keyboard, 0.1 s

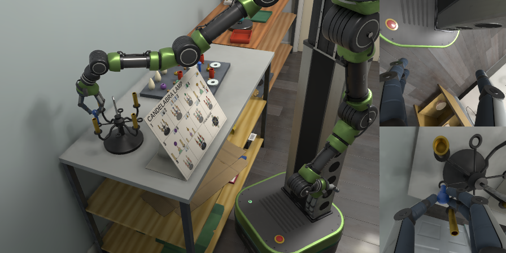R -468 845 1203, -1 100 -1, 100 1 2, 16, tips 0 -18 145, 12 15 147, -12 15 147. L 488 1234 986, 36 92 16, 83 -39 39, 126, tips 0 75 145, 12 -74 147, -12 -74 147. Base. Camera 1810, -5 62 78, 100 7 0

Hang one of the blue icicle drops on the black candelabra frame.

R> f9 x15
